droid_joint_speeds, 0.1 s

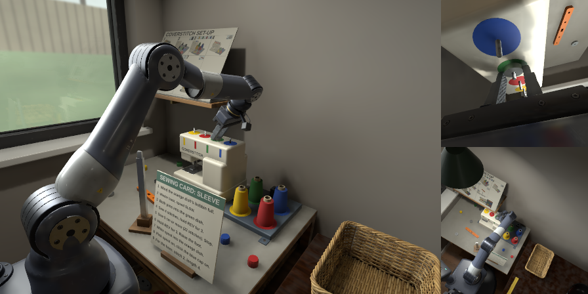R joints 5 44 52 35 87 -98, 622 75 252, 1 57 -82, -100 0 -2, 31. Torso joints 421. Base. Camera -62 -491 520, 73 59 -33, 64 -77 4

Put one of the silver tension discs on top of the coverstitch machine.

[0.00, 0.00, 0.00, 0.00, 0.00, 0.00, 0.57, 0.000, 0.000, 0.000, 0.00]
